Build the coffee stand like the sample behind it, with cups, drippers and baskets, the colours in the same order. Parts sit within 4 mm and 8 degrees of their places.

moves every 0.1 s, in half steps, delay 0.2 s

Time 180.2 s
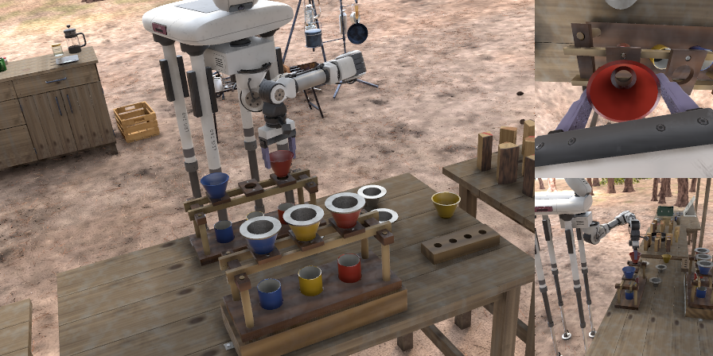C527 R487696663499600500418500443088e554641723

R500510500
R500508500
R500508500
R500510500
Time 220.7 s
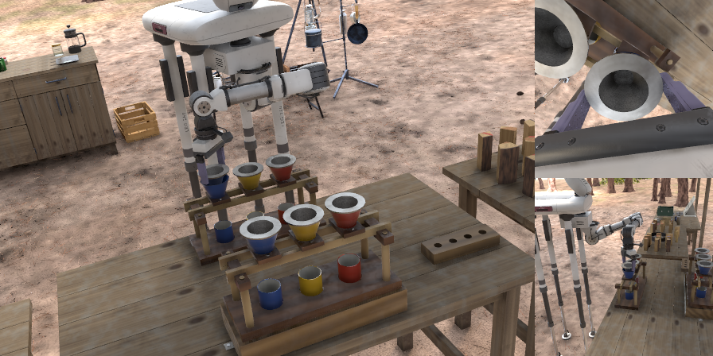C527 R435692645499600500457500410097e520635678

R500508500
R500510500
R500512500
R500512500
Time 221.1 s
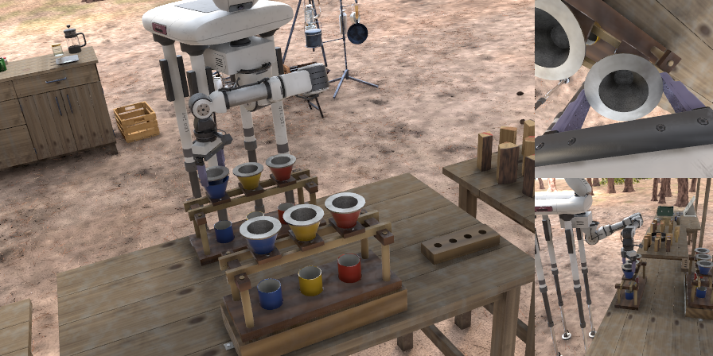C527 R435694645500600500457500410097e519635678

R500510500
R500510500
R500510500
R500510500
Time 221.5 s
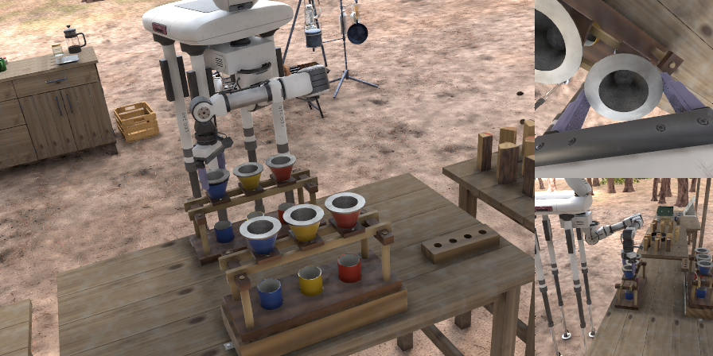C527 R435696645500600500457500410097e519637677

hold
R500502500
hold
hold
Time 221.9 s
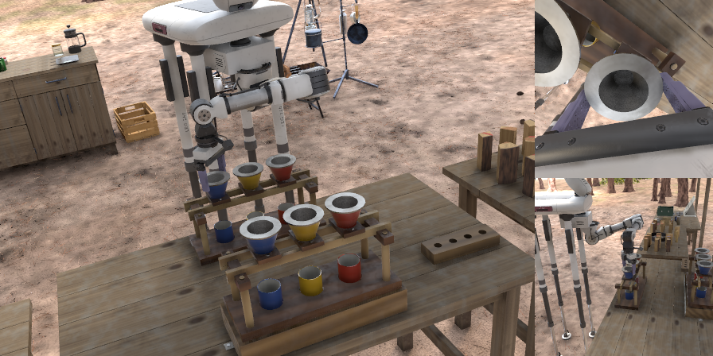C527 R435697645500600500457500410097e519637677

R500502500500500500513
hold
hold
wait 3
R500494500
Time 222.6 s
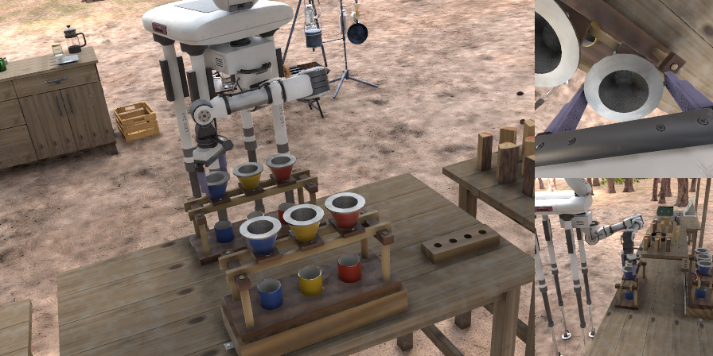C527 R435698645500600500457500410110e519637677

R500484500
R500468500
R502452500
R503434505e499466514
R505420512e500464516
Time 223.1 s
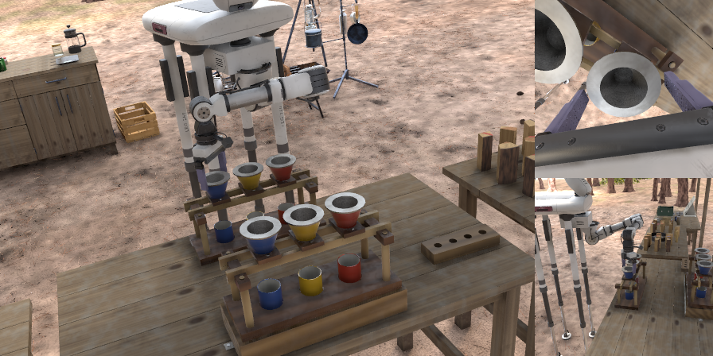C527 R435693645500600500457500410110e519635678

R509418529e510490511
R516430551e521500515
R521450565
R524468568
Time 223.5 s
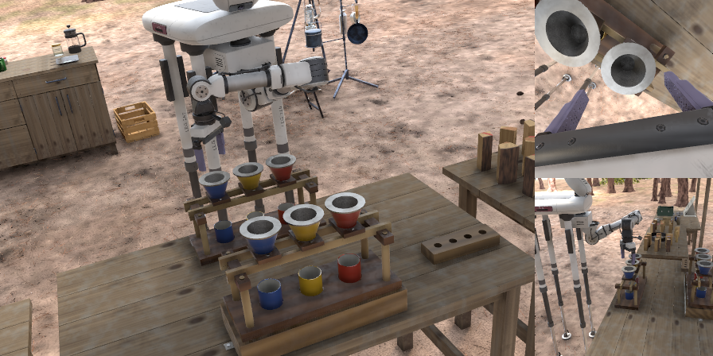C527 R437677649500600500457500410110e521631681

R522484561
R518494552
R513498540
R510498527
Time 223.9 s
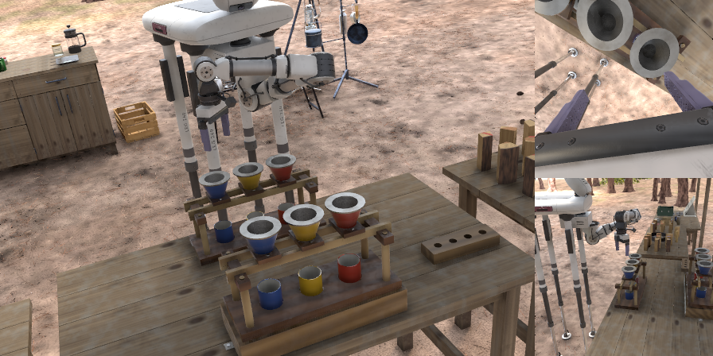C527 R442670663500600500457500410110e528629688

R506500516
hold
hold
hold
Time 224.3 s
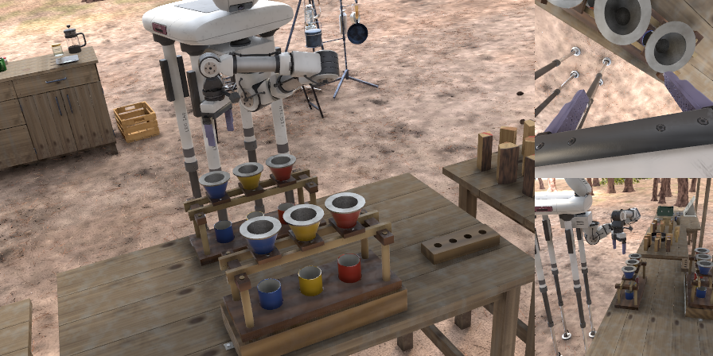C527 R443670668500600500457500410110e529629689

hold
hold
hold
hold
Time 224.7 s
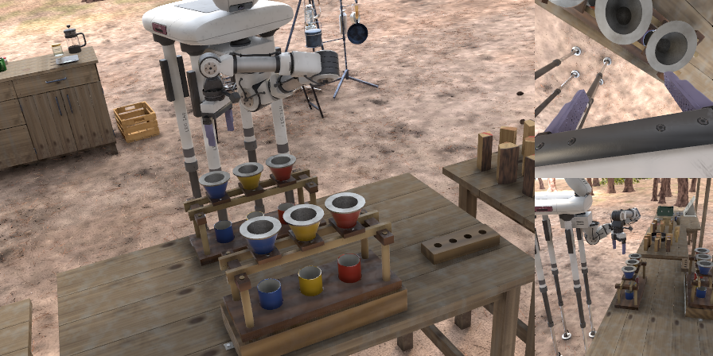C527 R443670668500600500457500410110e529629689

hold
hold
hold
hold
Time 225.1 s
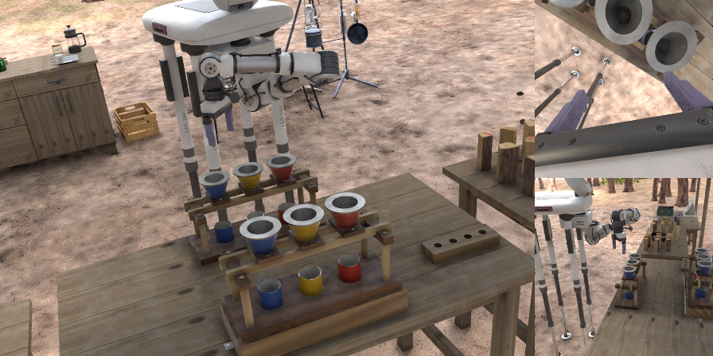C527 R443670668500600500457500410110e529629689

done
